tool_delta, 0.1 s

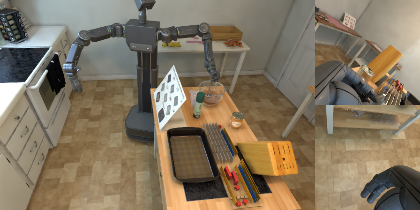R -600 912 1255, -38 85 36, 64 52 -57, 30, tips 13 18 105, 20 60 105, 5 61 105, -8 34 55, -18 33 50. L 437 792 1251, -52 20 -83, -85 -4 52, 0, tips 13 -33 103, 20 -41 105, 4 -43 105, -9 -36 47, -18 -36 43. Base. Camera 1894, 2 64 77, 100 -3 0

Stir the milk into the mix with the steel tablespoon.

R500500500500500500501t500500500m500499501r500500500l500500500 L503533522499500500500t505465478i492523484m499514491r500500500l500500500 B500500500
